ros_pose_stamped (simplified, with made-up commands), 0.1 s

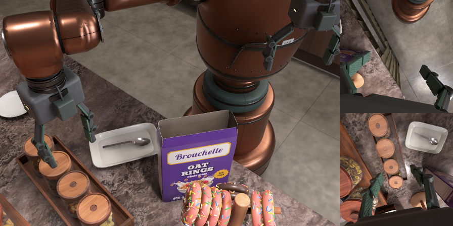R 637 -606 223, 1 -1 -100, -58 81 -1, 83. L 506 -66 270, 0 0 -100, 0 100 0, 138. Camera 1088 -459 783, -67 10 -73, 14 99 0
right_pose: {position: {x: 0.6372, y: -0.6056, z: 0.2228}, orientation: {x: -0.306, y: 0.952, z: -0.004, w: 0.002}}
right_gripper: {position: 0.0833}
left_pose: {position: {x: 0.5056, y: -0.0662, z: 0.2695}, orientation: {x: 0.000, y: -1.000, z: 0.000, w: 0.000}}
left_gripper: {position: 0.1380}

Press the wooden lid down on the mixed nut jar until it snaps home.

right_pose: {position: {x: 0.6358, y: -0.6043, z: 0.2238}, orientation: {x: -0.306, y: 0.952, z: -0.001, w: 0.001}}
left_pose: {position: {x: 0.5062, y: -0.0664, z: 0.2689}, orientation: {x: 0.001, y: -1.000, z: 0.000, w: 0.000}}
